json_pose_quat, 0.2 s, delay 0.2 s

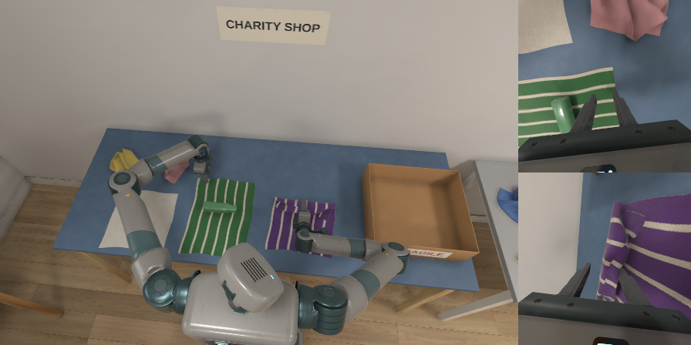R 576 -187 879, 85 0 -53, -53 0 -85, 67. L 685 289 902, 0 0 -100, 100 0 0, 39. Base. Camera -100 -79 2245, 53 7 -85, 11 -99 -2
{"right": {"position": [0.576, -0.187, 0.879], "rotation": [0.342, -0.620, 0.618, -0.342], "gripper": 0.067}, "left": {"position": [0.685, 0.289, 0.902], "rotation": [0.000, 0.706, 0.708, 0.003], "gripper": 0.039}, "base": [0.000, 0.000, 0.000]}

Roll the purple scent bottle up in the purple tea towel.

{"right": {"position": [0.564, -0.187, 0.893], "rotation": [0.288, -0.648, 0.643, -0.291], "gripper": 0.071}, "left": {"position": [0.685, 0.289, 0.903]}}
